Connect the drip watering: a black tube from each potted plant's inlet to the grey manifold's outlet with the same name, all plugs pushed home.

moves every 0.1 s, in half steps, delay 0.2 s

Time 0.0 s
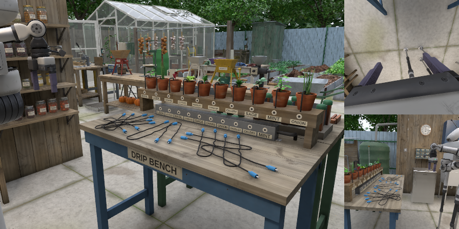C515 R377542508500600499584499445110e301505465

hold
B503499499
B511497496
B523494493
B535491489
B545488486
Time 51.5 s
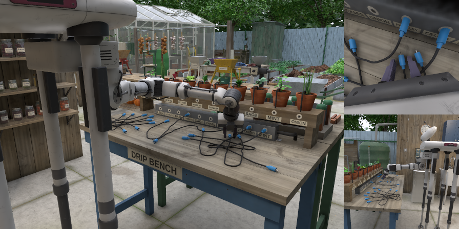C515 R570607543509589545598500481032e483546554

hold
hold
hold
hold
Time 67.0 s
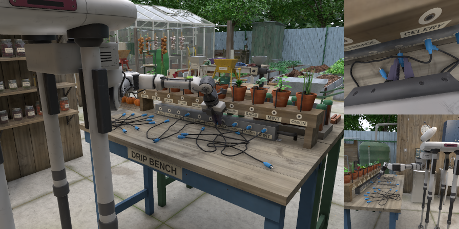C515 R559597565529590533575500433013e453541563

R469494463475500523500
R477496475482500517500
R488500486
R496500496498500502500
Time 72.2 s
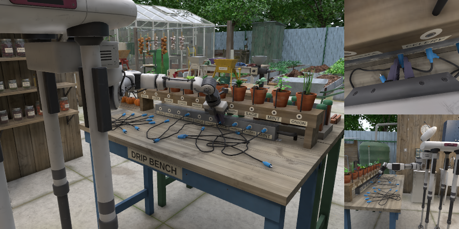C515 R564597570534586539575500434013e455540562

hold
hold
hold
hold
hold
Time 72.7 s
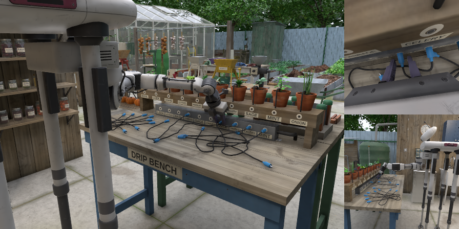C515 R564598569533586538575500434032e455540562

R496494496
R490486490
R481474481500494500500
R471468473500486500500
R461472469500470500500e496478500
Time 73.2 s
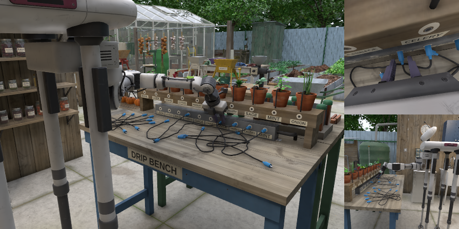C515 R562596568533587538576500435032e455540562

R455482467500452500500e508480500
R451492467500436500500e526490497
R445498468500426500500e536498495
R443502466498420500500e536494495
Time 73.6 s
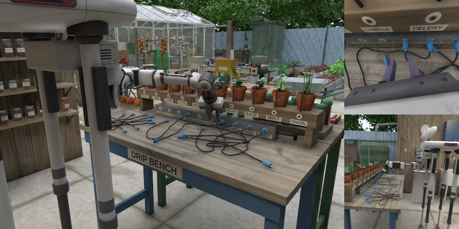C515 R553590561521586545591500458032e454536562

R443500464498420500500e538456491
R443504462500420500500e544420483
R443508462500420500500e537416479
R447514464498424500500e533436479
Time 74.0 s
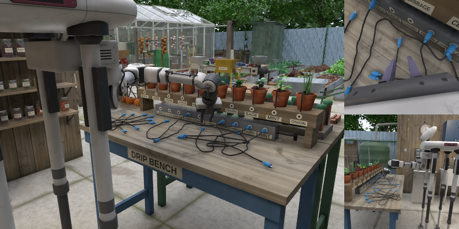C515 R541590554493587549599500514032e462532561

R455520465498432500500e522466487
R467520475500450500500e516492494
R477518483500470500500
R490510492498486500500
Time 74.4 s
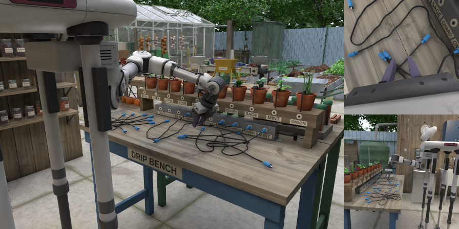C515 R530594546469587539578500562032e468518557

hold
hold
R500500500500500500500
hold
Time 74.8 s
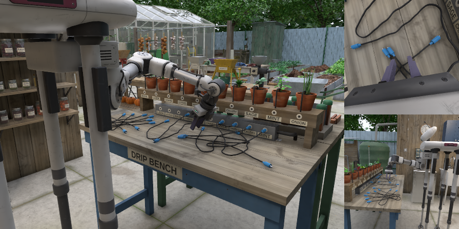C515 R528595545465587536572500570032e469519557

hold
R480504509500498500500
R458510517500494498500
R443514524498492498500
R437514526498492498500e436494510
R435514526498492498500
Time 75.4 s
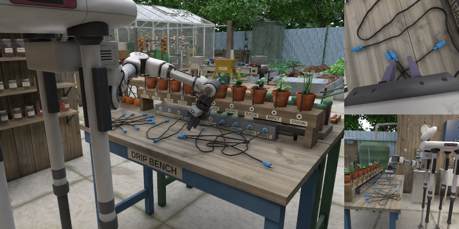C515 R523597547465587535570500572032e464520559

R437516526498492498500
R449520522498494498500
R462524515
R480530507500498500500
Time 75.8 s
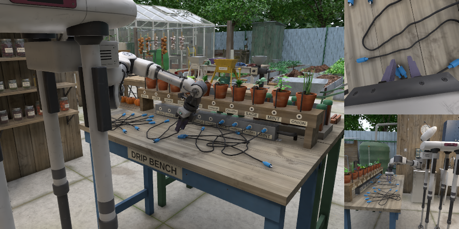C515 R509600553464588531565500576032e450519561

R496530502
R510522494
R518510487
R520502483e526500499
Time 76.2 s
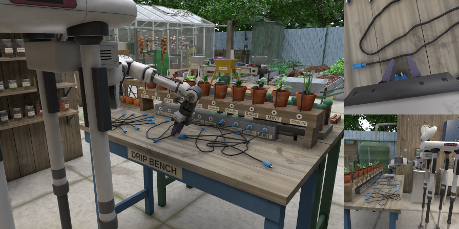C515 R506606554464588530564500577032e445523561

R521500481e524500499
R521500481e524504499
R521500481e524506499
R521500481e528502497
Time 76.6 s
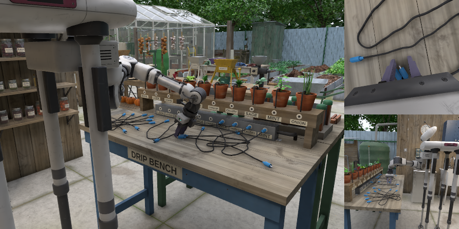C515 R510607551464588530564500576032e450524561

R522502483
R514502490
R506502496
hold
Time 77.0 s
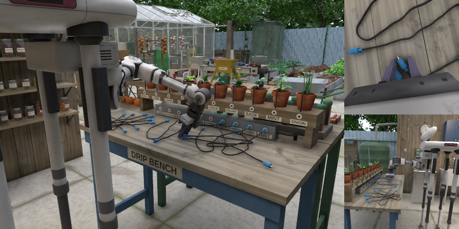C515 R514607547464588531564500576032e456524561

R502502500500500500469
hold
hold
hold
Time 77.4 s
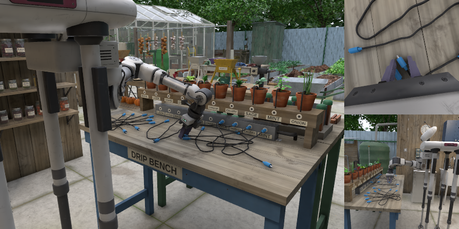C515 R514607547464588531565500576032e457525561

hold
hold
hold
hold
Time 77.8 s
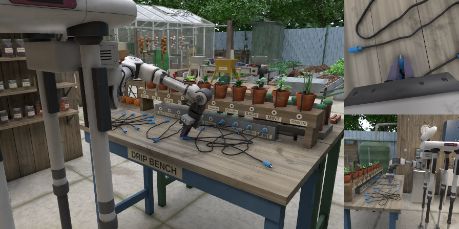C515 R515607546464588530565500576013e457525561

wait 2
R498494500
R498484502
R500464508500508500500
R504450516500518500500
R507444530500536500500
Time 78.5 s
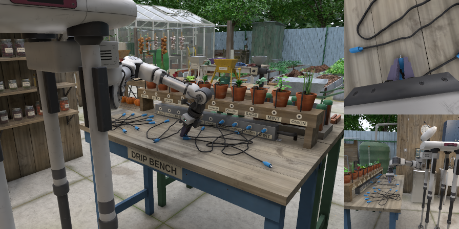C515 R514605547464588530565500576013e456524561

R509446544500552502500e466452491
R512458556502564502500
R514472560502570502500
R516486562502574502500e440482494
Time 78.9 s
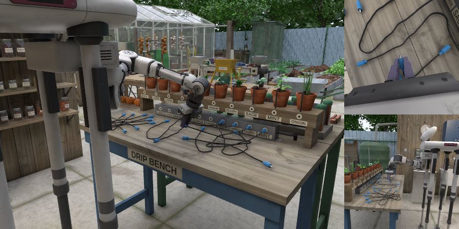C515 R516594553473588538582500558013e450516560

R516496562502574500500e434490494
R516500558502574500500e428500494
R516500556502574500500e428506492
R516504556502574500500e430510490
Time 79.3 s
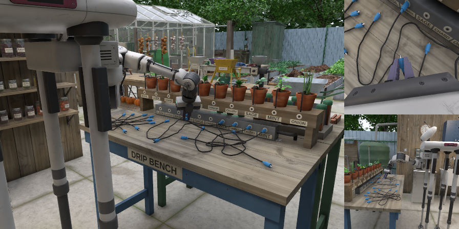C515 R519590566496588548600500508013e438512559

R516508556502572500500e438518492
R520514553502562500500e456520495
R524520551502548500500
R525524543500532500500
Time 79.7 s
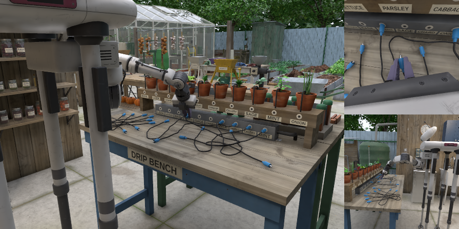C515 R523591578522587544589500455013e424514557

R525524537500516500500
R521518527500506500500
R514512516
hold
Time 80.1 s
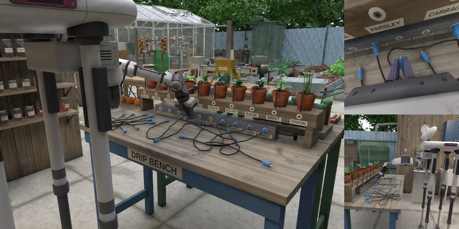C515 R528595586532587538576500435013e423520558

hold
R500500502
R500500502
hold
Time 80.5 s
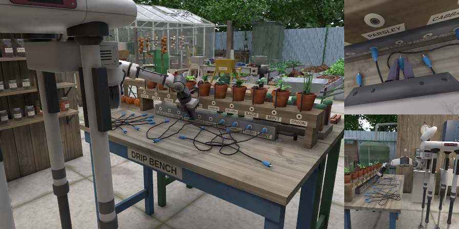C515 R530597589533587537575500434013e424521559

hold
R508498506
R516496514e518496503
R521496517e526498505
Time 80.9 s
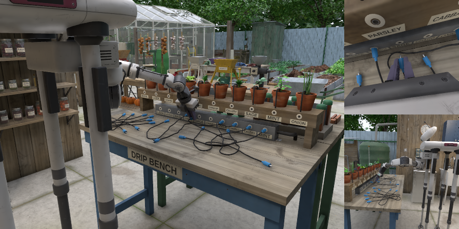C515 R530597589533587537575500434013e424521559

R521498517498500500500e524502505
R517500518
R514500516500500500500
R512500514
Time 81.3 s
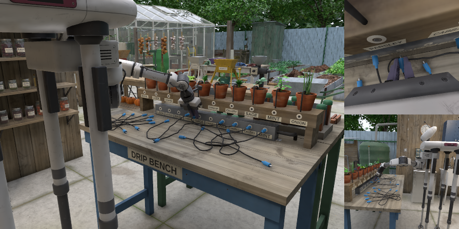C515 R534597593533587537575500434013e429521560

R510500512
hold
hold
R502498508
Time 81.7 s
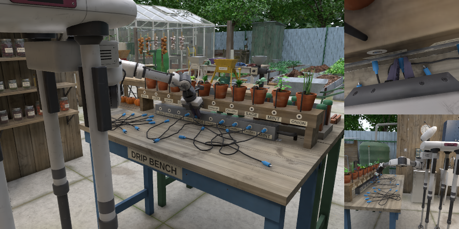C515 R537597595532588536575500434013e432523561

R506498512
R510498516
hold
hold
R502498508
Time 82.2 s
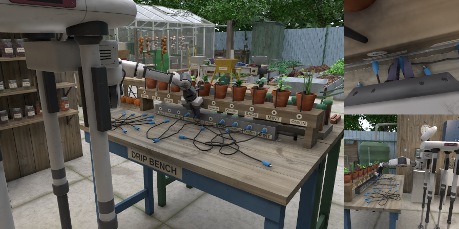C515 R537597595531588535575500434013e432523561

R496498500
R494498498
hold
hold
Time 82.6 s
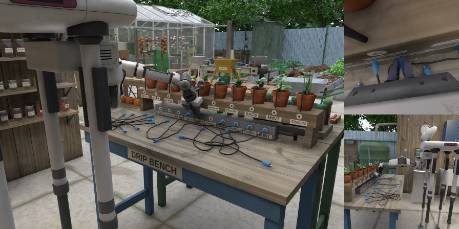C515 R537597595532587536575500434013e432523561

R504500510e510492500
R513502518e518496501
R513502520e518506503
R511502518
